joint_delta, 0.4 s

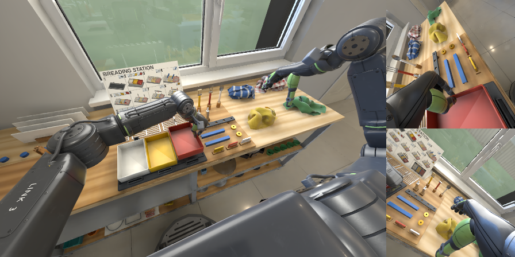R joints 5 74 37 114 79 -98 14, 373 -465 1093, 0 0 -100, 100 0 0, 96, tips 15 -12 123, 21 106 124, 4 106 125, -13 107 122, -28 104 102. L joints 81 -7 -90 68 80 -62 -3, 454 -182 885, 0 20 -98, -22 96 20, 0, tips 15 -40 123, 17 -51 124, 6 -45 63, -10 -43 56, -22 -42 51. Torso joints 403. Base. Camera 96 -31 1370, 62 -23 -75, -35 -94 0

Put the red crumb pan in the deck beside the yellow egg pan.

L491498495493494506497501t508466480i506530482m500500500r500501500l500500500 B500500500
